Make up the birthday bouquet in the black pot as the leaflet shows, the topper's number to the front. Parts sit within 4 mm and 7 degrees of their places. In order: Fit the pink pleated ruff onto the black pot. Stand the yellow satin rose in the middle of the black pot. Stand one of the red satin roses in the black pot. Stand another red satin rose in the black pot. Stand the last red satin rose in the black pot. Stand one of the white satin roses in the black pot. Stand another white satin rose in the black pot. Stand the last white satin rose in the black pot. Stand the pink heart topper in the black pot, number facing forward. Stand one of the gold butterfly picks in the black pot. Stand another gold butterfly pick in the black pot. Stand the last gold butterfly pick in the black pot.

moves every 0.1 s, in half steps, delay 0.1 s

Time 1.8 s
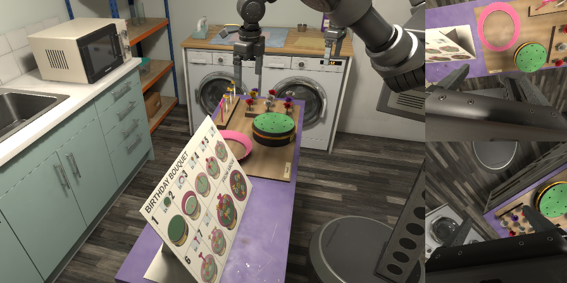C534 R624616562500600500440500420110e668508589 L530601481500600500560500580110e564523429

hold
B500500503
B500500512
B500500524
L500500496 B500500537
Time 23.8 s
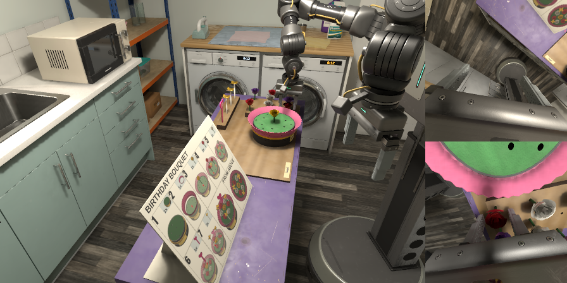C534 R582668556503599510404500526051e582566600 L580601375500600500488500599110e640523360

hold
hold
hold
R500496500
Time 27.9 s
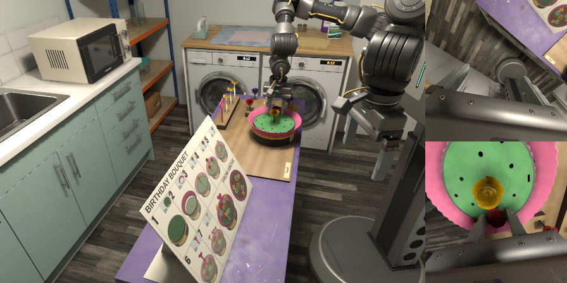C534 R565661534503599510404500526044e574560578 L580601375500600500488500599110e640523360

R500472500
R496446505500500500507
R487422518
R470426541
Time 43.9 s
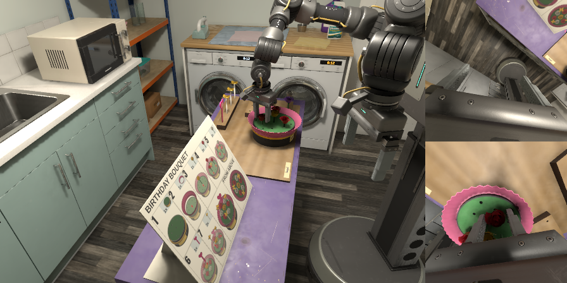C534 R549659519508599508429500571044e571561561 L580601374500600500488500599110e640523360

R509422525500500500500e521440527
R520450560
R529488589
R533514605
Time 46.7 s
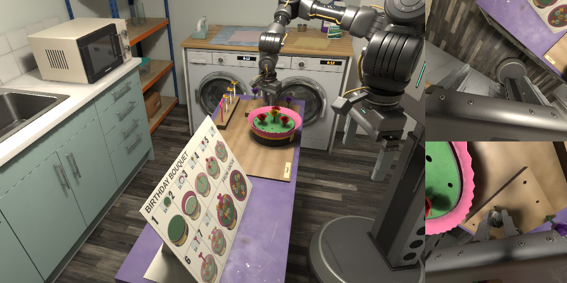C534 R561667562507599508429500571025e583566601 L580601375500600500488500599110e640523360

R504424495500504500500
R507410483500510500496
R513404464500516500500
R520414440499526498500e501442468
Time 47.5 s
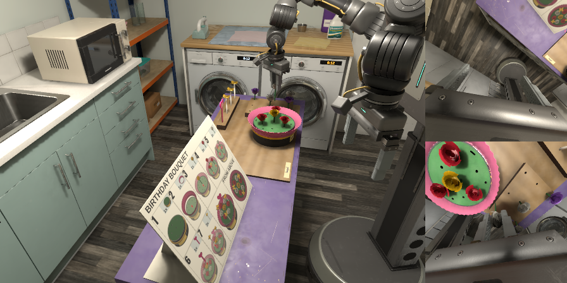C534 R566639547509599506448500585023e585547594 L580601375500600500488500599110e640523360

R536484400500536500500e477486435
R527524423499526498500e470516443
R518556448499518498500e468538456
R508560476499510498500
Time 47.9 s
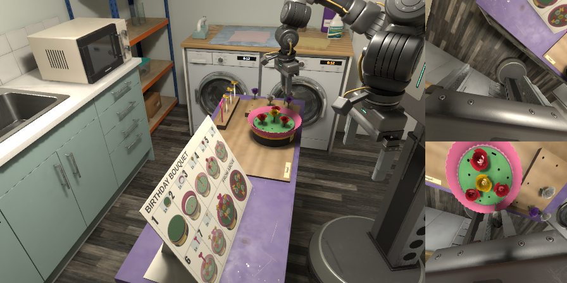C534 R573636528510599504470499595023e581544581 L580601374500600500488500599110e640523360

R503544492
R502522499498502501500
hold
hold
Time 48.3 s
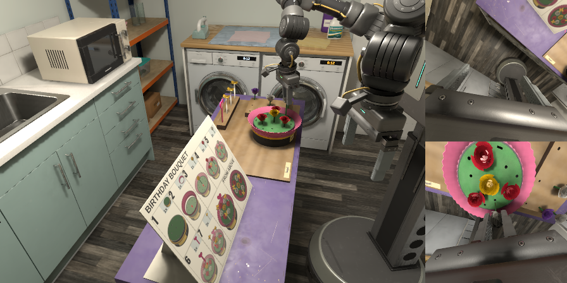C534 R574645525511599503474500597023e578550578 L580601375500600500488500599110e640523360

hold
hold
R498500501
hold
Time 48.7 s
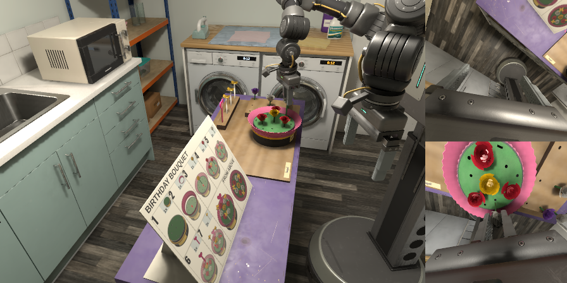C534 R574645525510599503475500597023e578550578 L580601374500600500488500599110e640523360

R498500501
hold
hold
hold
R501510502
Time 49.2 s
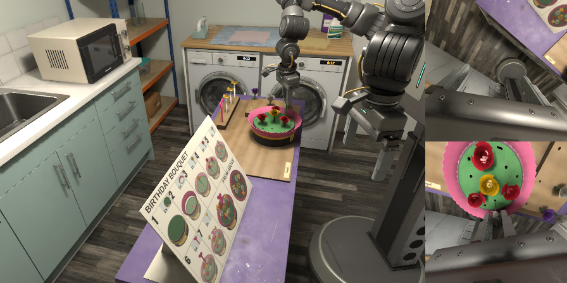C534 R574645525510599503475500597023e578550578 L580601374500600500488500599110e640523360

R503520501
R503530501
R500534500
R500542500
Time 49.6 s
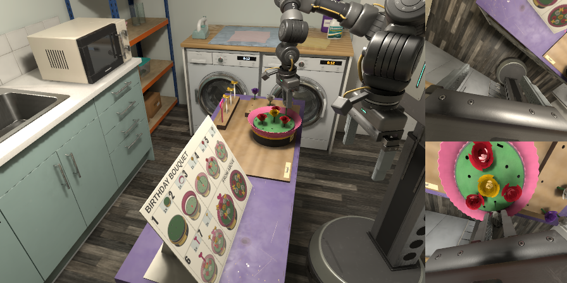C534 R574649525510599503474500597023e577553578 L580601375500600500488500599110e640523360

R500550500
R500550500
R500544500
R500528500
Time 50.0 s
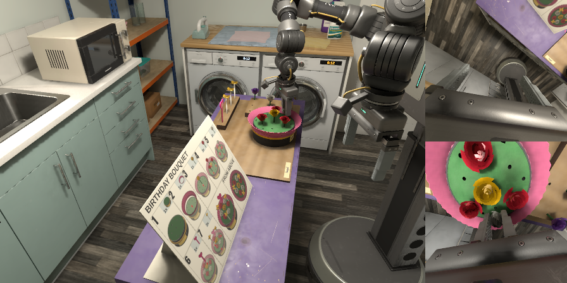C534 R574658525510599503475500597023e574559577 L580601375500600500488500599110e640523360

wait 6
R502500499
hold
hold
R503500501500500500521
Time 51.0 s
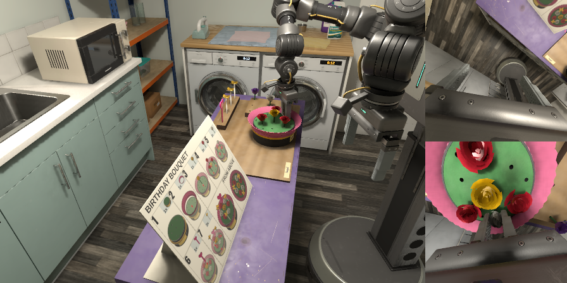C534 R574661525510599503475500597023e573562576 L580601375500600500488500599110e640523360

hold
R500500500
hold
R500490500
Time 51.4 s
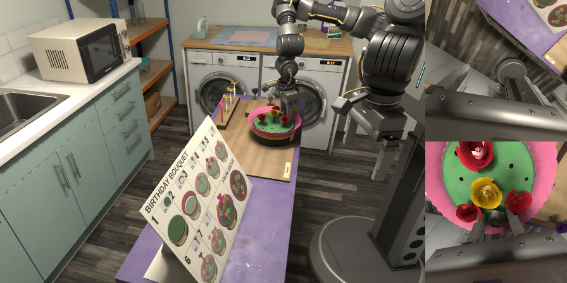C534 R574661525510599503475500597044e573562576 L580601375500600500488500599110e640523360

R500472500e507472501
R499446507500496500507
R498420522500488500500
R492424549500478500500
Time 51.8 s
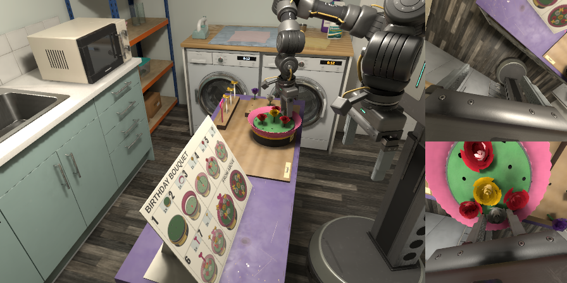C534 R574656525510599503474500597046e575558577 L580601375500600500488500599110e640523360

R487456583500466500500
R483494609500454500500
R480516621502442499500e535504579
R479526619502436499500e535510574
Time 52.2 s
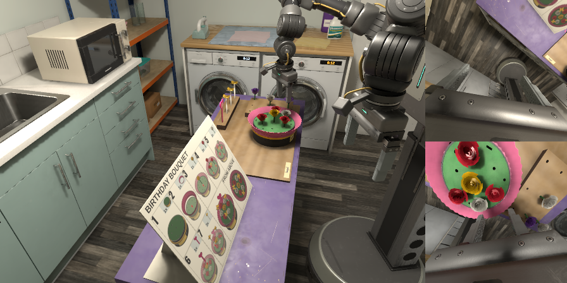C534 R572647539509600505454500589051e581551589 L580601374500600500488500599110e640523360

R480528617500436500500e538514573
R482526616500444500500
R480526617500454500500
R485532601501468502500
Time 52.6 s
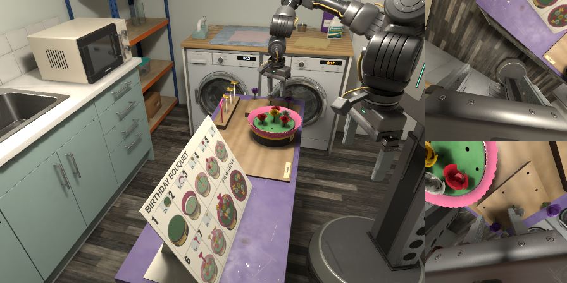C534 R568652561507599508423500564051e589554603 L580601374500600500488500599110e640523360

R489536569501480502500
R494532535
R497516511502496499500
R500504500
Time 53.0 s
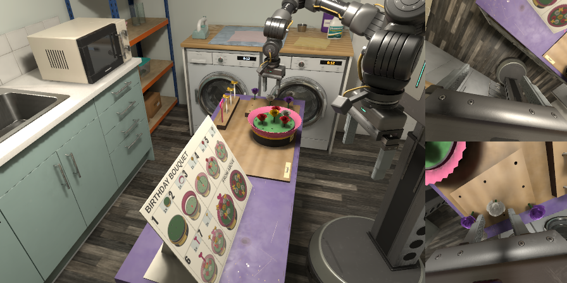C534 R565658576505600509414500551051e593559612 L580601375500600500488500599110e640523360

hold
hold
R500518500
R500536500e490536503
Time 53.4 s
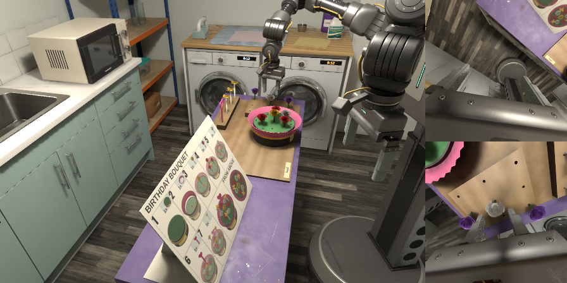C534 R565658576505599509414500551051e593559612 L580601374500600500488500599110e640523360

R499550498
R499548498
R500532500
R502512499
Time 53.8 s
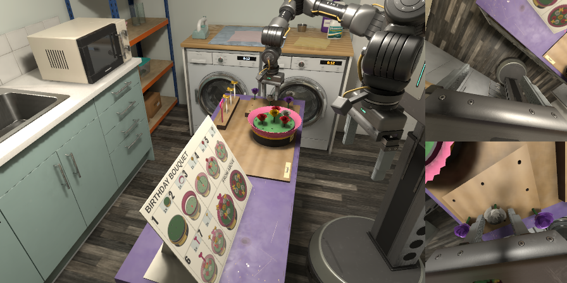C534 R565666576506599509414500551051e591566612 L580601375500600500488500599110e640523360

hold
R502500499500500500470
R500500500
hold
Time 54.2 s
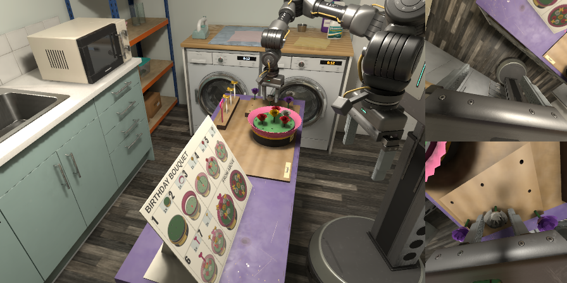C534 R565668576505599509414500551051e591567612 L580601375500600500488500599110e640523360

hold
hold
hold
R500496500
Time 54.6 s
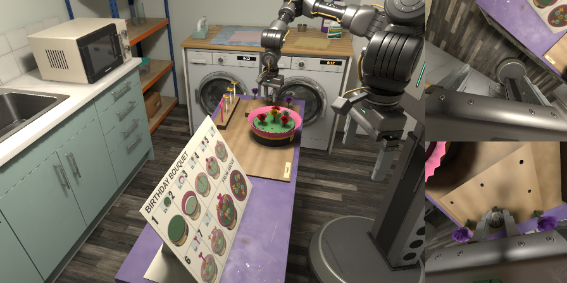C534 R565668576506599509414500551028e591567612 L580601375500600500488500599110e640523360

R500480500
R500460500
R501436497498498501500
R500420491
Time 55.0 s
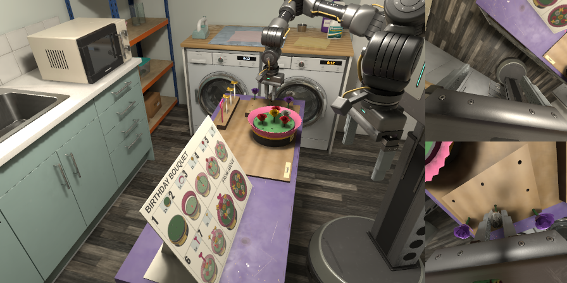C534 R565665576506599509414500551023e592565612 L580601375500600500488500599110e640523360

R496410466500496500500
R492414438502496499500e486440456
R488430409502492499500e468444431
R487448394502490499500e459456418
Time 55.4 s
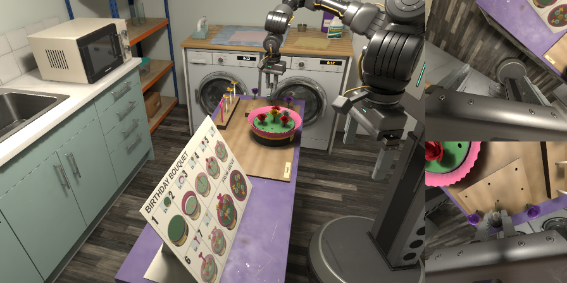C534 R565649570505600509413500549023e592556610 L580601375500600500488500599110e640523360

R487458385500488500500e456462408
R487462385500486500500e463454400
R488460387500484500500e471446393
R487460385500484500500e477450392
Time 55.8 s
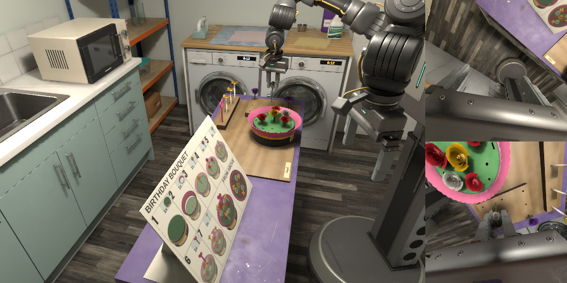C534 R562640549504599510409500542023e585547593 L580601374500600500488500599110e640523360

R487460385498484501500
R486464383497486499500
R484480384499488498500
R486506392500490500500
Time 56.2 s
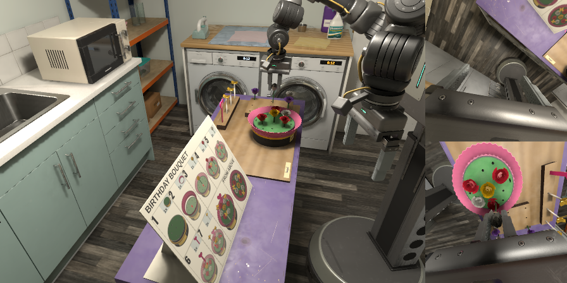C534 R560632527503599510405500532023e581539573 L580601374500600500488500599110e640523360

R490546417500492500500
R494574446498494501500
R497574477
R499554494
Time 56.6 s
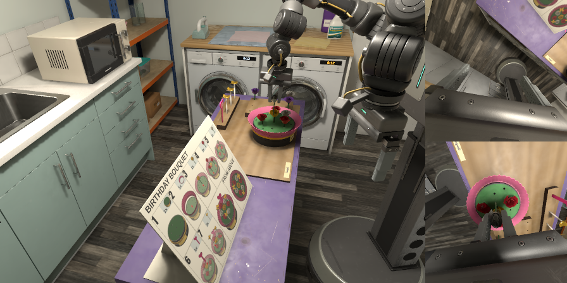C534 R558638510503599511404500527023e576544556 L580601374500600500488500599110e640523360

R500524500
R503508501
hold
R500500500
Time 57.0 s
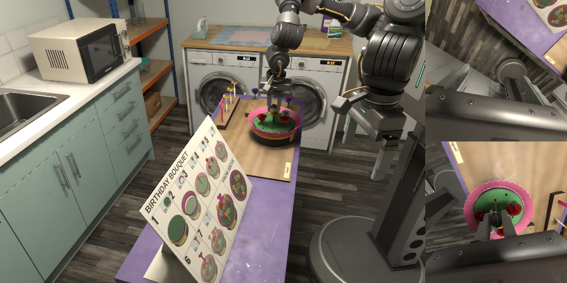C534 R558645509503599510404500527023e574549555 L580601375500600500488500599110e640523360

hold
R499506503
R503516501
R504524500
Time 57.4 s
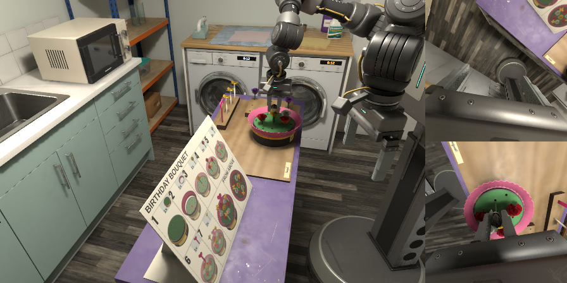C534 R558646509503599510404500527023e574549555 L580601374500600500488500599110e640523360

R502530499e495512491
R500536500e493518488
R500546500
R501550502
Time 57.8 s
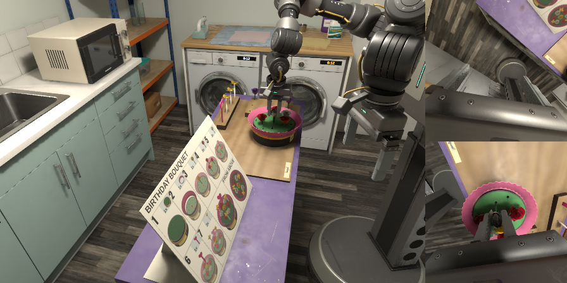C534 R558651509503599510404500527023e573552554 L580601374500600500488500599110e640523360

R500550500
R500538500
R500520500
hold
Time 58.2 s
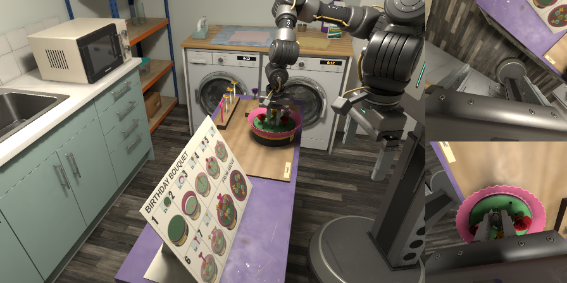C534 R558660509503599510404500527023e571559553 L580601375500600500488500599110e640523360

hold
hold
R500500500500500500521
hold
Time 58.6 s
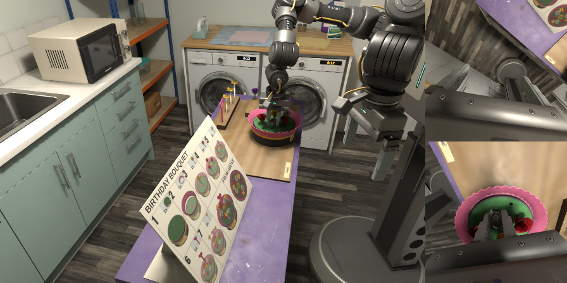C534 R558661509503599510404500527023e571559553 L580601375500600500488500599110e640523360

hold
hold
hold
hold
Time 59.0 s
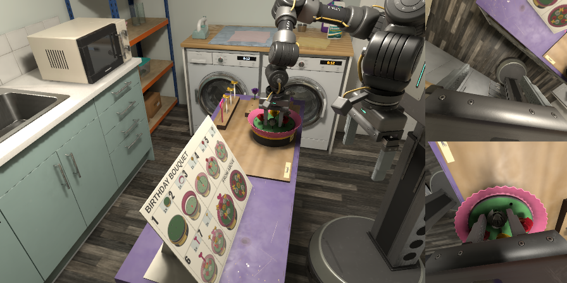C534 R558661509503599510404500527044e571559553 L580601374500600500488500599110e640523360

R501496502
R501482502
R501464502500500500507
R505440513500498500500
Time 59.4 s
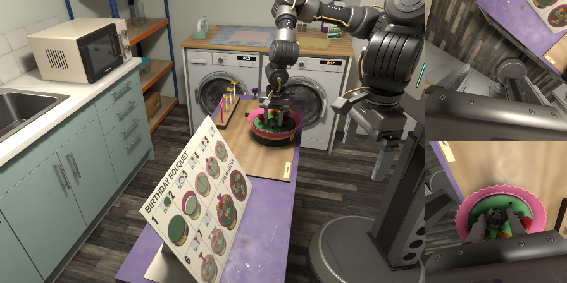C534 R558659509503599510404500527044e571558553 L580601375500600500488500599110e640523360

R513426529500496500500
R526442559500494500500
R537472587500494500500
R543500604500492500500
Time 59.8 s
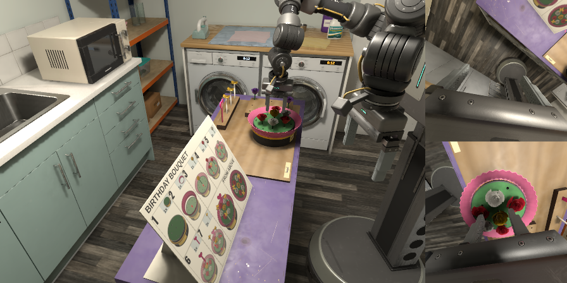C534 R561648516502599510403500524051e574550560 L580601374500600500488500599110e640523360

R544510606502490499500e522496597
R544514606502488499500e527498594
R545512603502488499500e532500596
R546512605500486500500e538510602
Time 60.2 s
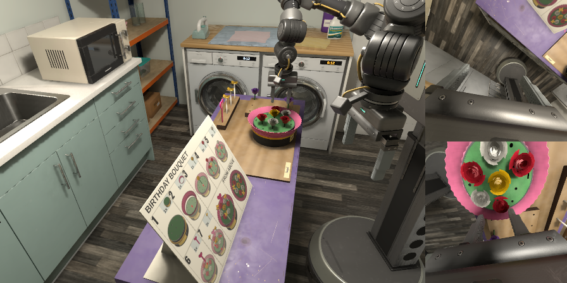C534 R569649537501599510401499517051e578549578 L580601375500600500488500599110e640523360

R545512603500486500500e542510598
R544514606499486498500
R544514606501488497500
R544512606502488499500
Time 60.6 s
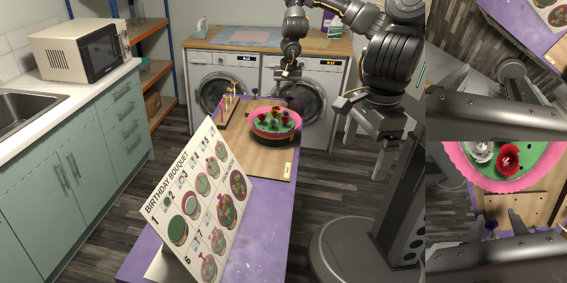C534 R578652557501600510400500508051e586551598 L580601375500600500488500599110e640523360

R545512603502490499500
R546512605500492500500e583530598
R543514599e586532590
R533522575500496500500
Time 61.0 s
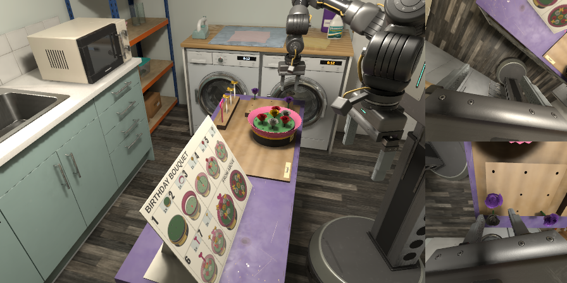C534 R586654577500600510400500502051e600556618 L580601374500600500488500599110e640523360

R518528543
R507522517
hold
hold
